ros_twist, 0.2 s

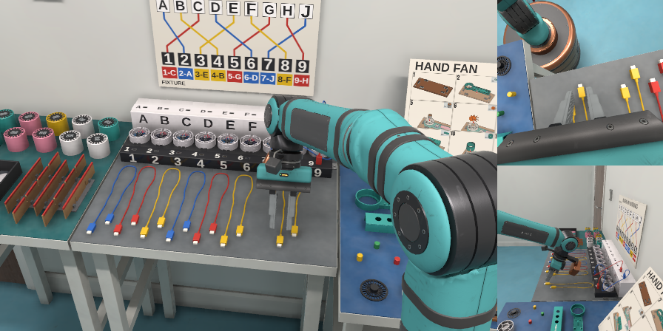R 577 -78 848, -38 28 -88, 60 80 0, 24. Base. Camera -111 387 1607, 70 -39 -59, -49 -87 0

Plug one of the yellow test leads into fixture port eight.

twist: {linear: {x: -0.004, y: 0.001, z: -0.090}, angular: {x: 0.00, y: 0.00, z: 0.00}}
gripper: {position: 0.024}
cmd_vel: {linear: {x: 0.000, y: 0.000}, angular: {z: 0.00}}
